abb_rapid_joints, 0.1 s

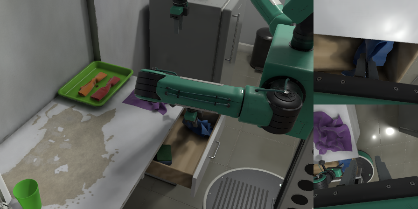R joints 117 48 -104 98 -71 94 -131, 586 -270 1041, -1 0 -100, -1 -100 0, 40. L joints 93 9 -128 110 84 -40 99, 395 -47 684, -12 -23 -96, 0 -97 24, 3. Torso joints 538. Base. Camera 124 1059 1692, 31 -72 -62, -92 -40 1
T_ROB_R: MoveAbsJ [117.2,47.6,-104.4,97.9,-71.2,94.0,-130.8], vmax, fine, tool0;
T_ROB_R: g_MoveTo 40.5;
T_ROB_L: MoveAbsJ [92.9,9.0,-127.6,109.9,84.2,-39.6,98.7], vmax, fine, tool0;
T_ROB_L: g_MoveTo 2.7;
Set_torso [537.7];
Set_base [0.0,0.0,0.0];

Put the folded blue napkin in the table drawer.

T_ROB_R: MoveAbsJ [117.4,47.5,-104.5,97.8,-71.1,94.1,-130.9], vmax, fine, tool0;
T_ROB_L: MoveAbsJ [90.7,13.2,-127.7,111.1,80.4,-36.6,97.4], vmax, fine, tool0;
T_ROB_L: g_MoveTo 3.8;
Set_torso [536.0];
